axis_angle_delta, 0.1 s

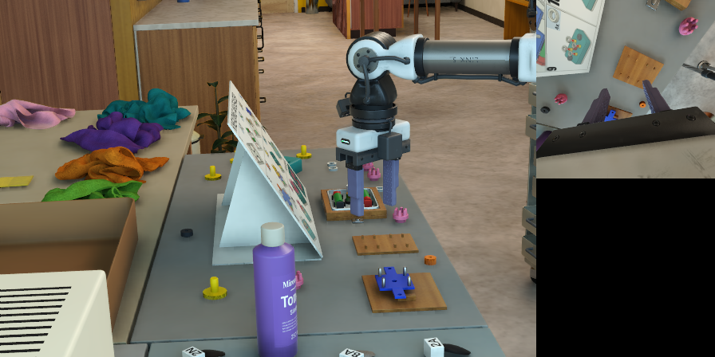R 646 141 81, 0 -1 -100, -92 -39 0, 58. Base. Camera 1100 1297 497, -23 -93 -29, -97 26 -4

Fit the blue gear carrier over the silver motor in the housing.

position: 1.3 6.7 -0.6; rotation: 0.04 0.01 -1.00 17.0
base: 0.0 0.0 0.0
